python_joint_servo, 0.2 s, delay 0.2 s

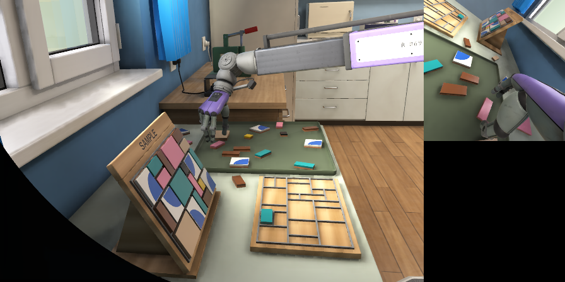R joints 24 82 240 37 -79 -89, 745 -193 825, 0 0 -100, 52 85 0, 61, tips 15 10 122, 24 85 123, 6 86 123, -8 32 78, -18 32 70. Torso joints 630. Base. Camera 654 938 1205, 9 -94 -33, -100 -8 -4
arm.servo_j([0.427, 1.426, 0.240, 0.654, -1.377, -1.561])
arm.gripper.move(0.061)
arm.move_thumb(0.015, 0.010, 0.122)
arm.move_index(0.024, 0.085, 0.123)
arm.move_middle(0.006, 0.086, 0.123)
arm.move_ring(-0.008, 0.032, 0.078)
arm.move_little(-0.018, 0.032, 0.070)
torso.move(0.630)
base.move(0.000, 0.000, 0.000)

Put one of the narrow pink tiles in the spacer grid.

arm.servo_j([0.426, 1.393, 0.242, 0.658, -1.351, -1.581])
arm.move_middle(0.006, 0.085, 0.123)
arm.move_little(-0.018, 0.032, 0.071)
